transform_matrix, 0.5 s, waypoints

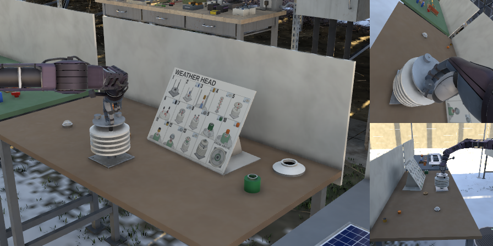R 536 -306 164, 0 -1 -100, 68 74 -1, 17, tips 11 25 104, 21 54 105, 5 55 105, -8 33 52, -18 33 47. Base. Camera -751 -1354 791, 80 47 -36, 50 -87 -1
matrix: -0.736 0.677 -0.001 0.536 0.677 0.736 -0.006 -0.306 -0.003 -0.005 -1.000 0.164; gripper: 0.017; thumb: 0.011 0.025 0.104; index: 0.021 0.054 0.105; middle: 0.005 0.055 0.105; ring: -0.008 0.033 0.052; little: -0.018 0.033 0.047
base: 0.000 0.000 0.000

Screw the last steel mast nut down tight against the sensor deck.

matrix: -0.440 0.898 -0.005 0.537 0.898 0.439 -0.008 -0.306 -0.006 -0.008 -1.000 0.164; gripper: 0.001; thumb: 0.018 0.056 0.089; index: 0.018 0.039 0.100; middle: 0.004 0.037 0.097; ring: -0.008 0.033 0.049; little: -0.018 0.033 0.043
base: 0.000 0.000 0.001
